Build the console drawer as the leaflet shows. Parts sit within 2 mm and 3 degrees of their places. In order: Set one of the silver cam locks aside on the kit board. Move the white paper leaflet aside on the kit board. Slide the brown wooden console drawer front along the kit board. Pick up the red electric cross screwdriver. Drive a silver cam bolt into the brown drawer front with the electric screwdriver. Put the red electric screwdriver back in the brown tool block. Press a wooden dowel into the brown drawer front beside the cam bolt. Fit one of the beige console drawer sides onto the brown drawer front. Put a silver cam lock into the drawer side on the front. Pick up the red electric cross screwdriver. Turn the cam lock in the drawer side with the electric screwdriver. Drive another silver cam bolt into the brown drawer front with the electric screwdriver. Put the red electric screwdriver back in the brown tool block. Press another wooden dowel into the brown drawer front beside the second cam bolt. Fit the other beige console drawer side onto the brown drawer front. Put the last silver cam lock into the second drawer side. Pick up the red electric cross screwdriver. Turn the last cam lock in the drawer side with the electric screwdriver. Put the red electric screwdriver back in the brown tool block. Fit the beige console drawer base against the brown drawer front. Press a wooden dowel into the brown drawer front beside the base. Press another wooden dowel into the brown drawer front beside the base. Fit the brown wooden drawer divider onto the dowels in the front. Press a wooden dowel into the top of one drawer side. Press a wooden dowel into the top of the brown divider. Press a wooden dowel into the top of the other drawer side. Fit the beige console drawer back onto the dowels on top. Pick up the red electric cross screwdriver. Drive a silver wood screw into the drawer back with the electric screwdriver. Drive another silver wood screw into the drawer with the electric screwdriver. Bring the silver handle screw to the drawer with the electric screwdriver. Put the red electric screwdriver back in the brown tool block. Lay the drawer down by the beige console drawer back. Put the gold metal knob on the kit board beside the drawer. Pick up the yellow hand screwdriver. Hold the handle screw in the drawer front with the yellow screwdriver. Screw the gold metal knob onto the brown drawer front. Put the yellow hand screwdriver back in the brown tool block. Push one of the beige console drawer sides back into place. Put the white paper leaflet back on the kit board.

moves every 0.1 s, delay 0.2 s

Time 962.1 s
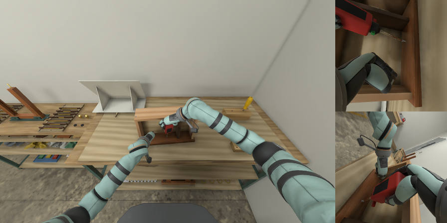C543 R499621351491595529400491497035t499515603i520560605m505564606e582595298 L469653355469583547441522423000t518463568i515460605m505463563e425627258 E500542

R499500499
R499500499
R500499499
hold
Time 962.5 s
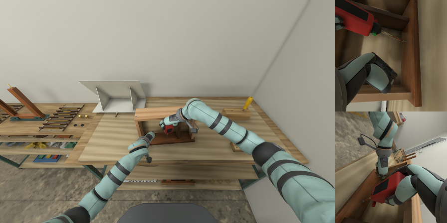C543 R498622351491595529400491497035t499515603i520560605m505564606e582595298 L469653356469583547441522423000t518463568i515460605m505463563e425627258 E500542

R501496497
R500495496
R500494496
R500493495
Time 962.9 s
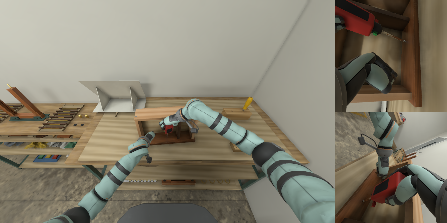C543 R499622351491595529400491497035t499515603i520560605m505564606e582595298 L469653355469583547441522423000t518463568i515460605m505463563e425627258 E500542

R500491494
R501490493
R501489492
R501492494
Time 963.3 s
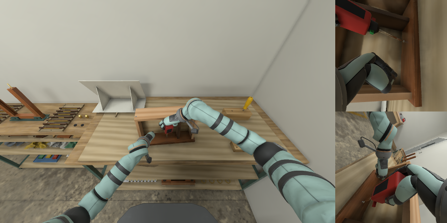C543 R498620349491595529400491497035t499515603i520560605m505564606e583595298 L469653355469583547441522423000t518463568i515460605m505463563e425627258 E500542

hold
hold
hold
R500492487 L499494486
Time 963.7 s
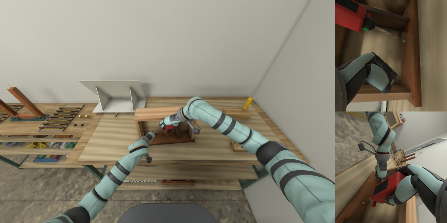C543 R499617347491595529400491497035t499515603i520560605m505564606e585594298 L469653356469583547441522423000t518463568i515460605m505463563e425627258 E500542

R502487473 L498489471
R504482464 L497484460
R504478461 L495481455501499500500e493504465
R507475464499502500500 L492480463504495500500e497503467
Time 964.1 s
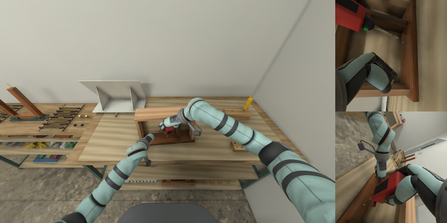C543 R499615342491595529400491497035t499515603i520560605m505564606e587593297 L468651349469583547441522423000t518463568i515460605m505463563e424628252 E500542

R512473471499506501500 L489480476507491500500
R518476489498511502500 L487480491510489500500
R524480505497515502500e517490493 L487481502512488499500
R526483514497517503500e517492492 L488481505513488498500e507501493
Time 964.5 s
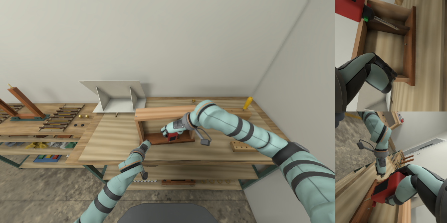C543 R503605328491595529400491501035t499515603i520560605m505564606e595589296 L465643335466580550446527420000t518463568i515460605m505463563e423630239 E500542

R526484515498517503500 L488479504515489498500e498500498
R525484515498517502500 L489478503516491497500e496500498
R524484515498518502500 L490476502517493495500e500500495
R524485515498518503500 L491476501517494495500e502500493
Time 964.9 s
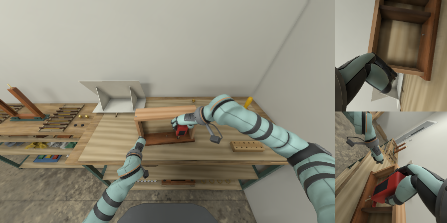C543 R515598333494596526405487529035t499515603i520560605m505564606e604584292 L458633337458569559463547420000t518463568i515460605m505463563e424631235 E500542

R525485515498517503500 L492477500517495495500e501500493
R525484516498517502500 L493476500518497494500
R525484516498518502500i499492498m498488496 L494476499518498494500
R525485515498518502500 L495477497517500494500
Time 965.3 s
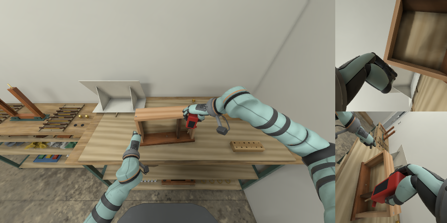C543 R526592340497597524417484554035t499515603i520560605m505564606e610578289 L455622338458556572474569432000t518463568i515460605m505463563e424630232 E500542

R524485515498517502500 L496477495517501494500
R524484515498517502500 L496476494517502494500
R525484515498518502500 L497477494517503493500e488497500
R524484515498518502500 L498478492517505493500
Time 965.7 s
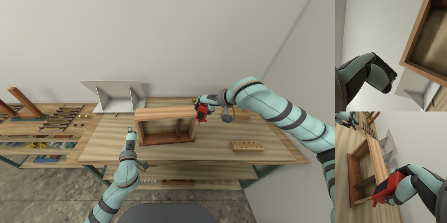C543 R536587347499598521432484572035t499515603i520560605m503564606e613574288 L453613338462541583481584449000t518463568i515460605m505463563e423630229 E500542

R524484516498517503500 L499478491517506494500
R525485516498517503500 L499479490516506494500
R524484515498517502500e502489501 L499479489516507493500
R525484515498518502500e500489503 L499479488516508493500
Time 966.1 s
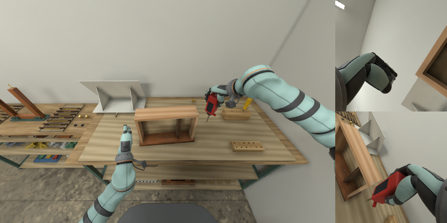C543 R549581355500599516458485589035t499515603i520560605m503564606e615566287 L453602335473520594488596476000t518463568i515460605m505463563e416628229 E500542

R524484515499517502500e499490503 L499480488516508494500
R520487512499514501500 L500481489514508495500
R515489509499511501500 L500484491512507496500
R508493504 L500491494507504497500
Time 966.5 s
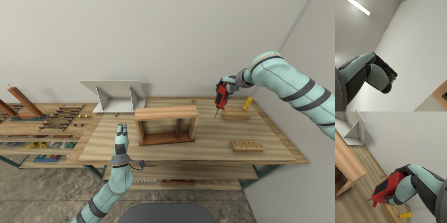C543 R559575361500599513480487597035t499515603i520560605m503564606e615563287 L453594331484502599495600497000t518463568i515460605m505463563e411627231 E500542

R502495500500502500500
R499497498
hold
Rt505523495m501487496
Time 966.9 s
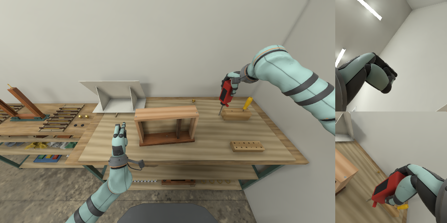C543 R563573364499599512491488599035t499515603i520560605m503564606e615561288 L454590328490492599499600508000t518463568i515460605m505463563e408626232 E500542

hold
L498499499
R498498499
hold
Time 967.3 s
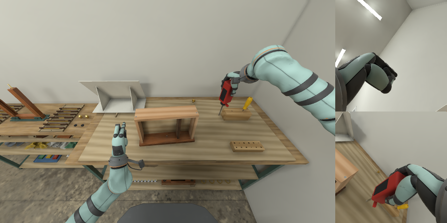C543 R563573364500599512491488599035t498515603i520560605m504564606e615561288 L454590328490492599499600508000t518463568i515460605m505463563e408626233 E500542

hold
hold
B501497500
B504488500
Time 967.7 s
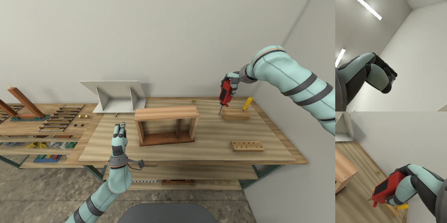C543 R563574364500599512491488599035t498515603i520560605m504564606e615561288 L454590328490492599499600508000t518463568i515460605m505463563e407625232 E500542

B507475500
R506500500500500500500 B511462500
B514452499
L508498501 B516445499
